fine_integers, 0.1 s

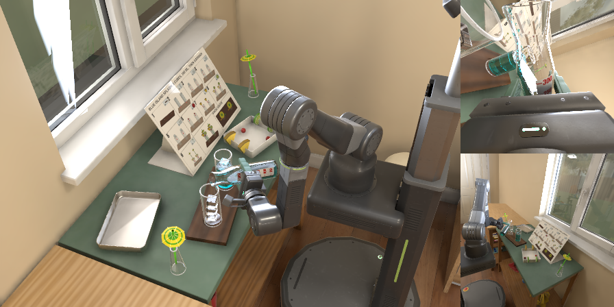R 368 181 166, 65 -76 -4, -18 -21 96, 57. Base. Camera -104 1158 1220, 34 -66 -67, -91 -41 -6
36814,18127,16599,16286,3618,7510,5662,0,0,0

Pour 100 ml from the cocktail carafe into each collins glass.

36873,18131,16851,16111,3920,7197,4646,1,10,3
